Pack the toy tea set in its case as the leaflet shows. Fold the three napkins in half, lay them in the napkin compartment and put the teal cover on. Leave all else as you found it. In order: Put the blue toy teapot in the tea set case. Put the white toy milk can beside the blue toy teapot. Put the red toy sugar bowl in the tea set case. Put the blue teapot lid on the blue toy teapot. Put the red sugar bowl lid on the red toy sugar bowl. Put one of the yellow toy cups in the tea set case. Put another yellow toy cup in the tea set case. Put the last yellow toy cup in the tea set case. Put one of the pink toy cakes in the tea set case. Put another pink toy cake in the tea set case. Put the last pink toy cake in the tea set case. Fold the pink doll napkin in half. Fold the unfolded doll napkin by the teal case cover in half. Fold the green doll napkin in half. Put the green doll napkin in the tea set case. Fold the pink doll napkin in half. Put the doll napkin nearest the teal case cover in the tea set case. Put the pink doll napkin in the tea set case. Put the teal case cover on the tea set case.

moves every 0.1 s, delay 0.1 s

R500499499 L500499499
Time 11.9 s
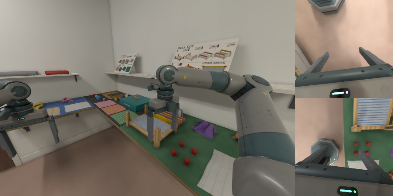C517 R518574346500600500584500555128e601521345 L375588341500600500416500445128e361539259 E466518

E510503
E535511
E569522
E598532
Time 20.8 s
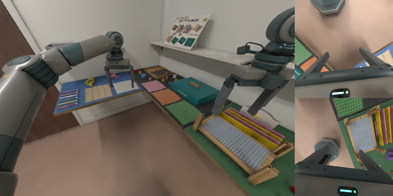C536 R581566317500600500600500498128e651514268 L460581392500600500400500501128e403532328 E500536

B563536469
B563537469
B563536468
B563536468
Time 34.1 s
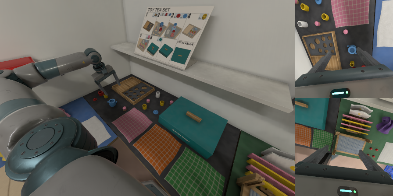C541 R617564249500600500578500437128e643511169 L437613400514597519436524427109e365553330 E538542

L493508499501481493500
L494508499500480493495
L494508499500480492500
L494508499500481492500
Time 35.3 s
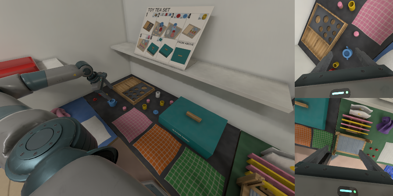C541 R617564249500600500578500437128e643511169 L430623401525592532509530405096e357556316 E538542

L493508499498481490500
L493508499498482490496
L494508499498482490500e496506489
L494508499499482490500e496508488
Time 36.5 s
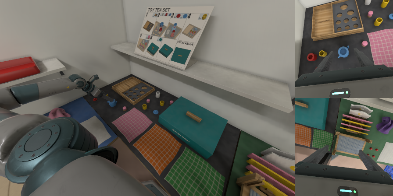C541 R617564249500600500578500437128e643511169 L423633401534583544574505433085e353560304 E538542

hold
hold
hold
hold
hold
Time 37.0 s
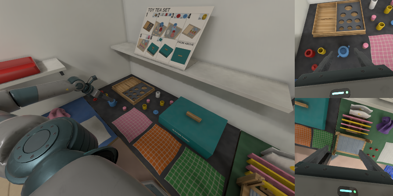C541 R618564249500600500578500437128e643511169 L422634401535582545579500438085e352562302 E538542

hold
L500498499
L500498498
L500498498
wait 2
L500504501
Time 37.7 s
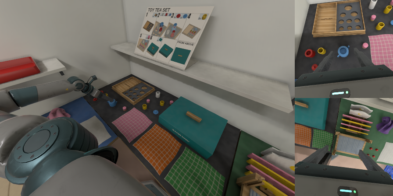C541 R617564249500600500578500437128e643512169 L422634401535582545579500438085e352562302 E538542

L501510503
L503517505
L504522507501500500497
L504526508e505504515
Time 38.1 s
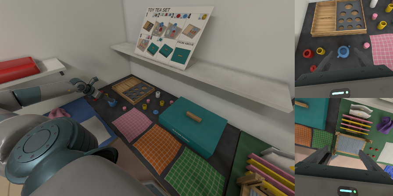C541 R618564249500600500578500437128e643512169 L423638402535582545579500438085e353562304 E538542

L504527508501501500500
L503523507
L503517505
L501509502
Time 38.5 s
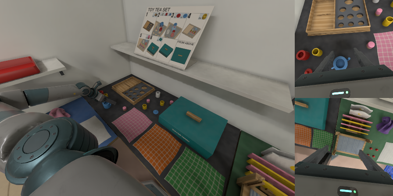C541 R617564249500600500578500437128e643511169 L425648406536582545578500437082e355563309 E538542

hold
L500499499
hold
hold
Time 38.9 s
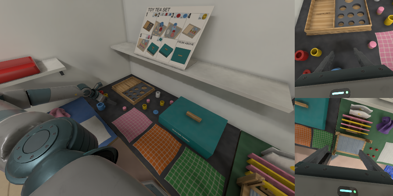C541 R617564249500600500578500437128e643511169 L425649406536582545578500437082e355563311 E538542

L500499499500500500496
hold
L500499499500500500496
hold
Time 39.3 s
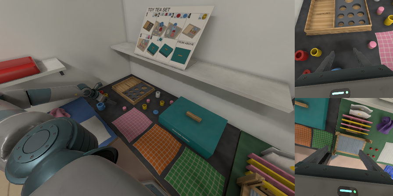C541 R617564249500600500578500437128e643511169 L425649406536582545578500437074e355563311 E538542

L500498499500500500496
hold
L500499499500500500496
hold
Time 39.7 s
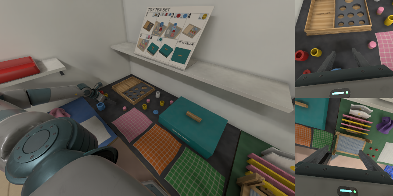C541 R617564249500600500578500437128e643511169 L425649406536582545578500437066e355562311 E538542

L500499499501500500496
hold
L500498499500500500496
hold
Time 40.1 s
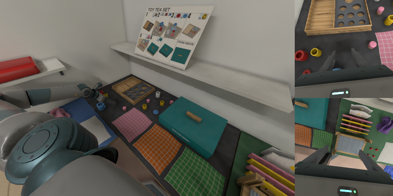C541 R617564249500600500578500437128e643511169 L425649406536582545578500437058e355563311 E538542

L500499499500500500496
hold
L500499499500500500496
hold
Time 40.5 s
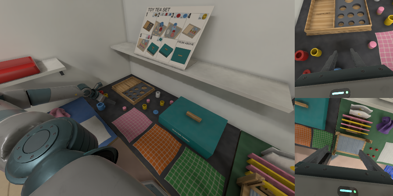C541 R617564249500600500578500437128e643511169 L425649406536582545578500437050e355562311 E538542

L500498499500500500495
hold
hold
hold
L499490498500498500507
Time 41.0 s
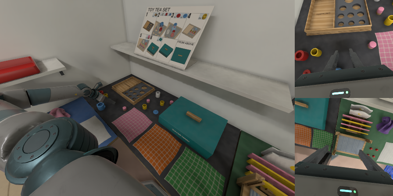C541 R617564249500600500578500437128e643511169 L425649406536582545578500437045e355562311 E538542

L498481498500495500516
L496472496499491500500e496502488
L494471495498488501500e497503490
L492478494496484501500e498504493
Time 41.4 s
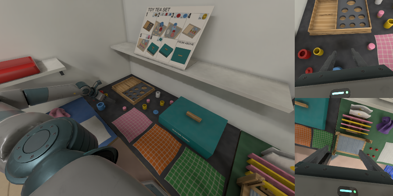C541 R617564249500600500578500437128e643511169 L424644406533582546581500442061e354563308 E538542

L491489494495482501505
L491496494495480501500
L491498493495480501500
L491498493496480501500
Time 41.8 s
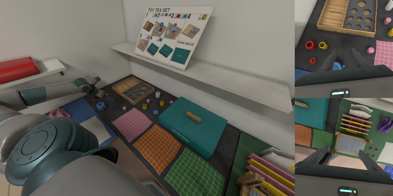C541 R618564249500600500578500437128e643512169 L421639404522585548592498461066e354564307 E538542

L491498493496480501504
L491498492497480501500
L490498492497480501500
L490498492498479501500e503504507
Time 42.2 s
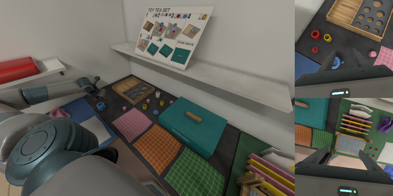C541 R617564249500600500578500437128e643512169 L418639402509588547599498485070e355564309 E538542

L491498493498479501505
L491498493499479502500
L491498493499480502500
L491498492500480502500
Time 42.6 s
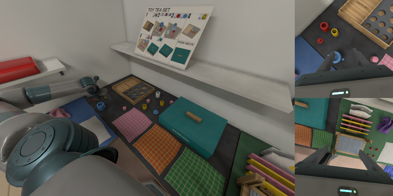C541 R617564249500600500578500437128e643512169 L414638399496589546599499511075e356565311 E538542

L490498492501480502504
L490498492501480502500
L491498493502480502500e506502513
L491499493502479502500
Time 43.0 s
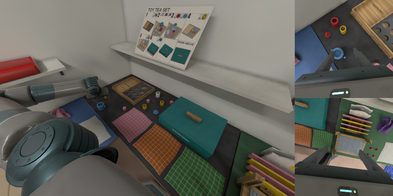C541 R617564249500600500578500437128e643511169 L411638397483588544593501536079e357564315 E538542

L491499493503479502505
L491498492503480503500
L491498492504481503500
L492498493504484502500
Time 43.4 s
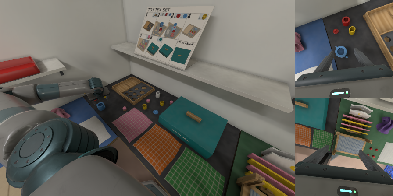C541 R617564249500600500578500437128e643511169 L408638395470586540581501559084e359564320 E538542

L494498495503487502500
hold
L498499498501497501500
hold
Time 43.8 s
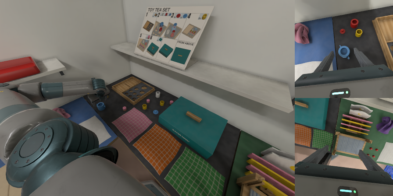C541 R617564249500600500578500437128e643511169 L405637393461584538570500572084e361563323 E538542

hold
hold
L499504500
L499510501500500500496
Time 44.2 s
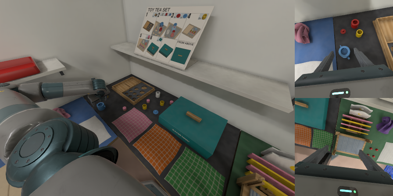C541 R617564249500600500578500437128e643511169 L405638393460584538570500572084e361563323 E538542

L497517502
L497522503500500499496
L496526503
L496526503500500499496e507490513
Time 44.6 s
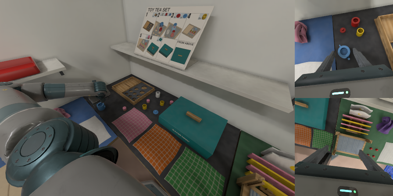C541 R617564249500600500578500437128e643511169 L404643394460584538569500572076e362562325 E538542

L496522502
L497517501
L499509501500500500500
hold
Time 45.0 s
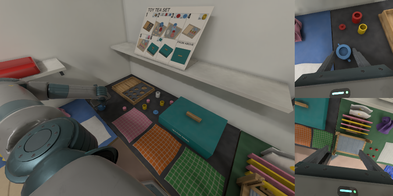C541 R617564249500600500578500437128e643512169 L403652395461584538569500572072e364560328 E538542

L500500499
L500499498500500500497
L500499499500500500497
hold
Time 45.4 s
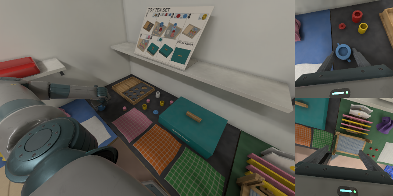C541 R617564249500600500578500437128e643512169 L403653395461584538569500572070e365559329 E538542

hold
hold
L500498499500500500493
hold
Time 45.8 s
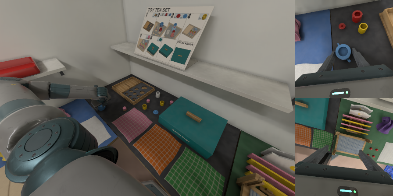C541 R617564249500600500578500437128e643512169 L403653395461584537569500572062e365559329 E538542

hold
hold
L500499499500500500495
hold
L500499499500500500495
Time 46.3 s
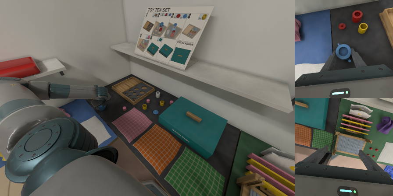C541 R617564249500600500578500437128e643512169 L403653395461584537569500572057e365559329 E538542

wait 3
L501494500
L503488502
L507480506
L513476510501501500500
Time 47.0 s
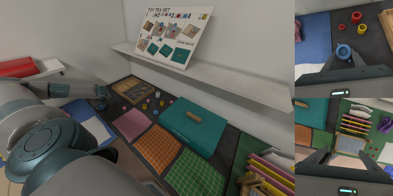C541 R617564249500600500578500437128e643512169 L404650396461584537569500572057e365559329 E538542

L525479517501504500500
L536485524500506500500
L543490529500507500500
L546492530500507500500
